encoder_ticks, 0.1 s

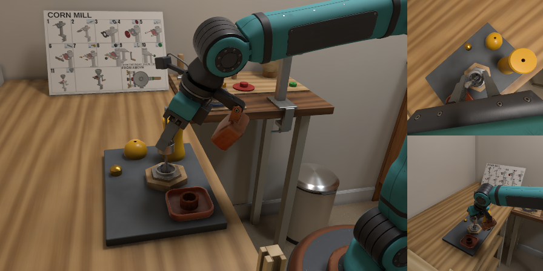R joints -7 -7 107 -15 56 -146, 678 28 117, 42 -16 -89, -37 -93 0, 35. Camera 697 670 454, -13 -88 -45, -99 13 4
1968,1973,3269,1877,2683,393,35

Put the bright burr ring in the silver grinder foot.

1969,1976,3295,1873,2655,400,25
